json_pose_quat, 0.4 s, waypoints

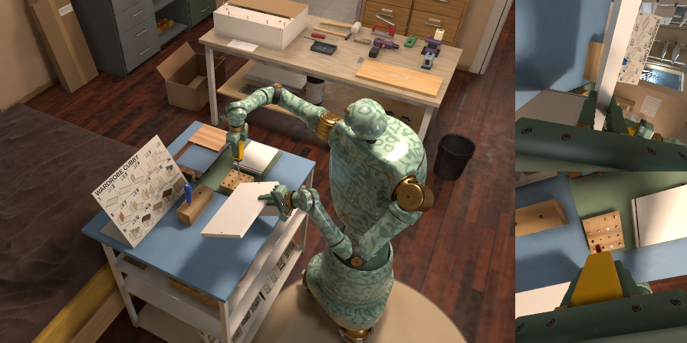R 416 -447 255, 0 0 -100, -87 -50 0, 42. L 476 -151 239, 46 -77 -45, 21 -40 89, 16. Base. Camera 1145 877 1562, -39 -61 -69, -85 53 0
{"right": {"position": [0.416, -0.447, 0.255], "rotation": [0.001, -0.866, 0.500, -0.002], "gripper": 0.042}, "left": {"position": [0.476, -0.151, 0.239], "rotation": [0.505, 0.822, 0.217, 0.148], "gripper": 0.016}, "base": [0.000, 0.000, 0.000]}

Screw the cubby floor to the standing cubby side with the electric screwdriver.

{"right": {"position": [0.415, -0.447, 0.257], "gripper": 0.001}, "left": {"position": [0.464, -0.133, 0.209], "rotation": [0.616, 0.742, 0.196, 0.177], "gripper": 0.000}}
